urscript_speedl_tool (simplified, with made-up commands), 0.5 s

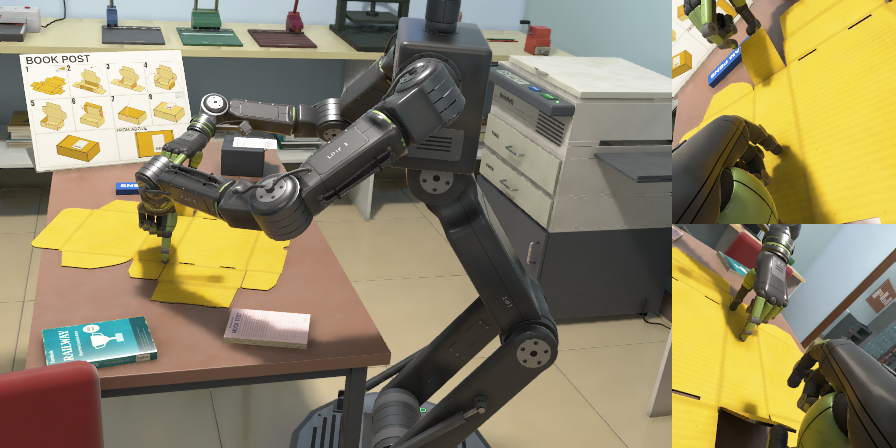R -306 701 1728, -16 92 -35, -34 -39 -86, 24, tips 17 20 105, 17 75 108, 6 43 74, -10 40 66, -21 39 59. L -298 746 1508, -1 100 0, 19 0 -98, 53, tips 14 -1 124, 14 -95 125, 6 -43 74, -10 -40 66, -21 -39 59. Base. Camera 762, 3 40 91, 100 -8 0

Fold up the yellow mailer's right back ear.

right: speedl(in_tool([0.030, 0.092, 0.037, 0.17, -0.08, 0.23]), a=5)
right: rq_move(223)
right: set_thumb([-0.002, 0.015, -0.001])
right: set_index([0.002, -0.021, -0.005])
right: set_middle([0.000, 0.000, -0.010])
right: set_ring([0.000, 0.000, -0.010])
right: set_little([0.000, -0.001, -0.006])
left: speedl(in_tool([-0.002, 0.001, 0.001, 0.00, 0.00, 0.00]), a=5)
left: rq_move(154)
left: set_thumb([0.001, -0.002, 0.001])
left: set_index([0.002, 0.007, 0.002])
left: set_middle([0.000, 0.000, 0.000])
left: set_ring([0.000, 0.000, 0.000])
left: set_little([0.000, 0.000, 0.000])
set_base([0.000, 0.001, 0.004])
